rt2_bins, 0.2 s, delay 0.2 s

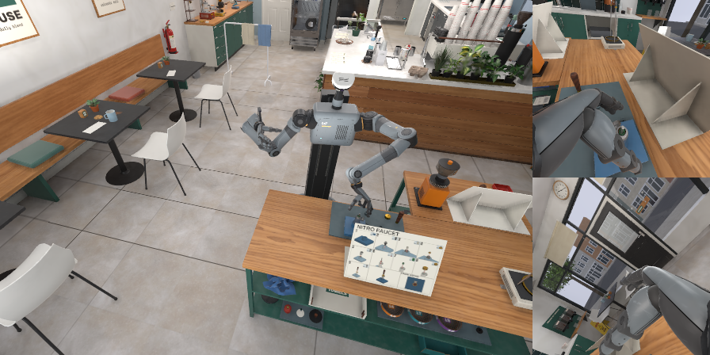R 418 -365 515, 42 91 1, 90 -42 -10, 96, tips 17 -13 122, 29 106 123, 6 107 125, -18 107 121. L 590 144 160, 58 -26 -77, -15 -97 21, 93, tips 17 8 123, 28 -100 125, 6 -104 125, -13 -40 67. Base. Camera 1649 -282 1315, -74 -8 -67, -11 99 0

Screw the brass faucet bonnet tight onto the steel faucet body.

0 128 128 128 128 128 128 0 128 128 128 128 128 128 128 128 128 128 128 128 120 144 125 132 144 135 92 128 125 128 128 131 128 128 134 128 128 128 128 128 128 128
